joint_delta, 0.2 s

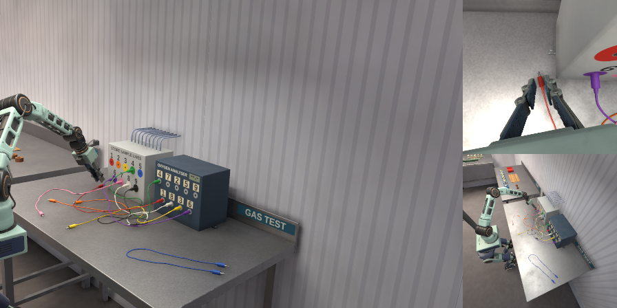R joints -53 48 -30 80 11 30 12, 655 339 54, 51 3 -86, 26 -96 12, 21. Torso joints 297. Base. Camera -485 -1447 741, 75 62 -24, 65 -76 8

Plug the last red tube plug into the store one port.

R500519501510502472508497 B500500500
